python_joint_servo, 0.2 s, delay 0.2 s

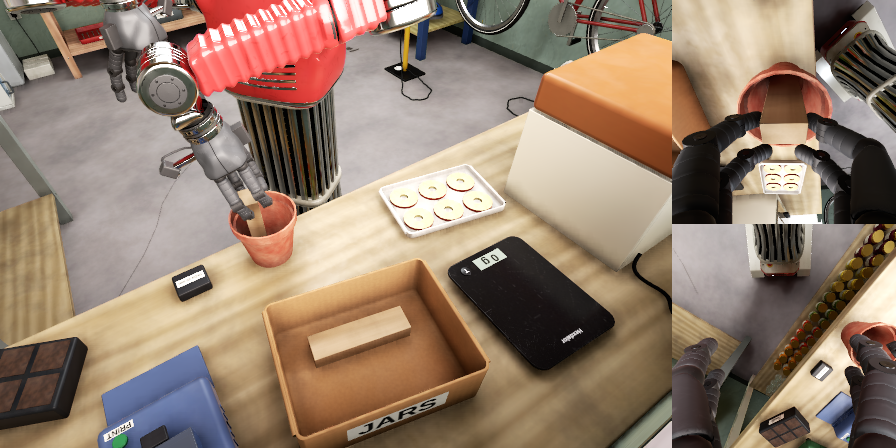R joints 108 11 -77 90 105 -106 -8, 449 24 1140, 0 0 -100, 0 100 0, 126, tips 18 -74 147, 18 74 147, -18 74 147, -18 -74 147. L joints 117 32 -115 88 -69 96 -89, 519 235 1025, -20 21 -96, -74 -67 0, 38, tips 18 27 147, 18 -27 147, -18 -20 145, -18 19 145. Torso joints 421. Camera 931 589 1486, -62 -31 -72, -39 92 -5
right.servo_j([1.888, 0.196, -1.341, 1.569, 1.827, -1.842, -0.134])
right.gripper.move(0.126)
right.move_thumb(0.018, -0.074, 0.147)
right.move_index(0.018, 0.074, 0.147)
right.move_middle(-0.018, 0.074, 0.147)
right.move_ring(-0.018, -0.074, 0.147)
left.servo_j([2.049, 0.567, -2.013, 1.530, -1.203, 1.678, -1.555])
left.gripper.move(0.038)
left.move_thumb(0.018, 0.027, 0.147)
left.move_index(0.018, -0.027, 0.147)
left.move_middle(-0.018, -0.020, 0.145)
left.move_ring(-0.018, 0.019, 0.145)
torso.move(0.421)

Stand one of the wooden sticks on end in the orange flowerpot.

left.servo_j([2.037, 0.570, -2.015, 1.538, -1.214, 1.664, -1.549])
left.gripper.move(0.024)
left.move_thumb(0.018, 0.021, 0.146)
left.move_index(0.018, -0.019, 0.145)
left.move_middle(-0.018, -0.019, 0.145)
